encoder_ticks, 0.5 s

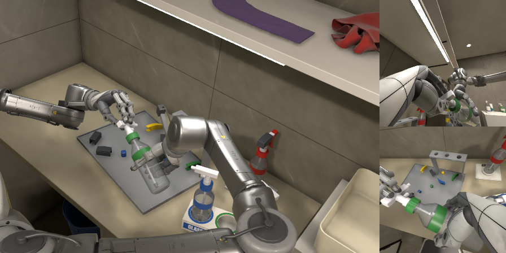R joints 80 50 -74 102 -79 62 -103, 494 15 194, -59 47 -65, 77 10 -63, 48, tips 13 19 134, 25 83 136, 7 82 136, -11 83 131. L joints 24 64 -44 113 9 36 84, 519 140 257, -7 -96 -29, -49 28 -82, 10, tips 16 -36 134, 26 -62 135, 7 -62 136, -11 -47 60. Torso joints 714. Base. Camera 29 -606 976, 55 55 -63, 76 -65 10
2954,2619,1203,3205,1153,2753,877,48,13,19,134,25,83,136,7,82,136,-11,83,131,2320,2771,1549,3338,2155,2461,3008,10,16,-36,134,26,-62,135,7,-62,136,-11,-47,60,714,0,0,2048

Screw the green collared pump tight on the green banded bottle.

2954,2618,1203,3204,1153,2754,876,17,16,45,128,24,64,132,6,68,133,-11,72,131,2307,2769,1559,3351,2159,2441,3003,0,13,-67,120,22,-46,129,6,-45,127,-11,-47,60,714,0,0,2048
